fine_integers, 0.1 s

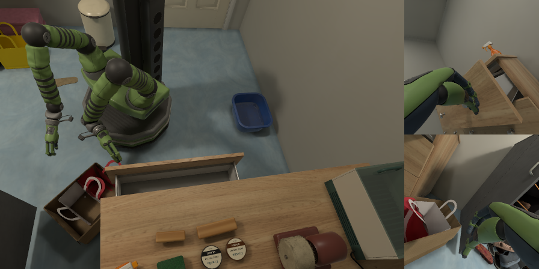R 595 28 429, 35 12 -93, 77 52 36, 32, tips 15 17 147, 23 64 144, 6 64 144. L 473 410 645, 17 82 -54, -11 -53 -84, 0, tips 15 -35 146, 23 -45 144, 6 -45 144. Camera 718 833 1783, -47 -14 -87, -56 81 17
59523,2786,42941,13638,25095,4070,3185,1475,1733,14652,2324,6410,14358,649,6427,14352,47268,40952,64458,-21364,2192,-1122,0,1499,-3489,14592,2336,-4483,14387,636,-4537,14362

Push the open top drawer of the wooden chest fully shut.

59516,2806,42953,13633,25092,4069,3176,1483,1699,14621,2324,6347,14363,645,6349,14350,48653,43147,64976,-21278,1847,-992,41,1544,-3757,14594,2269,-4197,14339,628,-4514,14301
